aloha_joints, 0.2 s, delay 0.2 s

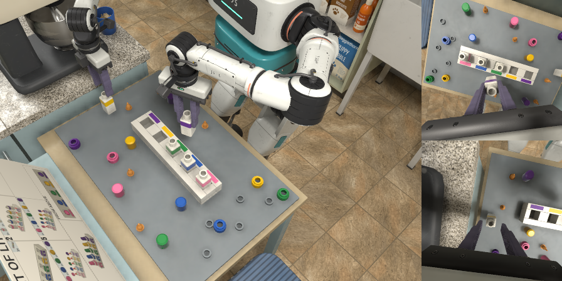R joints 96 29 -97 81 -84 88 -138, 531 -157 128, -1 0 -100, -15 99 0, 54. L joints 110 40 -100 113 105 -87 -78, 403 147 182, 0 0 -100, 51 -86 0, 33. Torso joints 327. Base. Camera 729 717 1019, -33 -47 -82, -82 57 1
[1.920, 0.691, -1.753, 1.968, 1.831, -1.512, -1.365, 0.26, 1.681, 0.514, -1.691, 1.410, -1.462, 1.529, -2.403, 0.42, 0.327, 0.000, 0.000, 0.000]

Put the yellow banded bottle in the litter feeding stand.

[1.920, 0.691, -1.753, 1.968, 1.831, -1.512, -1.365, 0.21, 1.674, 0.519, -1.694, 1.419, -1.476, 1.516, -2.409, 0.42, 0.327, 0.000, 0.000, 0.000]
